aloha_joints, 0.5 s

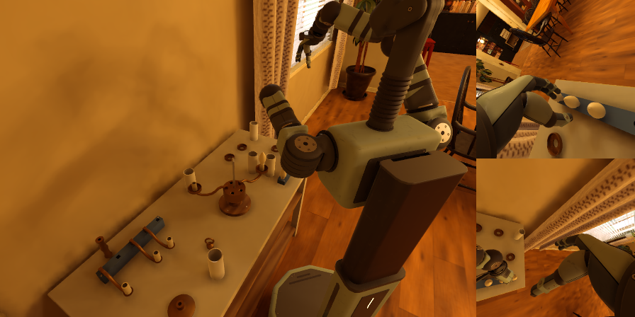R joints 148 -7 56 54 73 -37 -30, 555 -14 1331, 0 0 -100, 100 0 0, 81, tips 13 -11 103, 20 89 104, 5 90 105, -9 34 55. L joints 106 -1 26 69 -11 -26 -66, 559 -29 915, -1 1 -100, -21 98 1, 42, tips 13 -12 105, 20 -67 106, 5 -66 105, -8 -34 55. Torso joints 794. Base. Camera -432 515 1642, 78 -18 -60, -25 -97 -2
[1.848, -0.018, 0.446, 1.204, -0.197, -0.456, -1.151, 0.52, 0.013, -0.012, 0.105, 0.020, -0.067, 0.106, 0.005, -0.066, 0.105, -0.008, -0.034, 0.055, 2.581, -0.114, 0.984, 0.941, 1.267, -0.653, -0.523, 1.00, 0.013, -0.011, 0.103, 0.020, 0.089, 0.104, 0.005, 0.090, 0.105, -0.009, 0.034, 0.055, 0.794, 0.000, 0.000, 0.000]

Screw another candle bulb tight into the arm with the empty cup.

[1.746, -0.092, 0.469, 1.032, -0.163, -0.471, -1.103, 0.52, 0.013, -0.012, 0.105, 0.020, -0.067, 0.106, 0.005, -0.066, 0.105, -0.008, -0.034, 0.055, 2.581, -0.113, 0.985, 0.943, 1.267, -0.653, -0.523, 1.00, 0.013, -0.010, 0.103, 0.020, 0.089, 0.104, 0.006, 0.090, 0.105, -0.009, 0.034, 0.056, 0.794, 0.000, 0.000, 0.000]
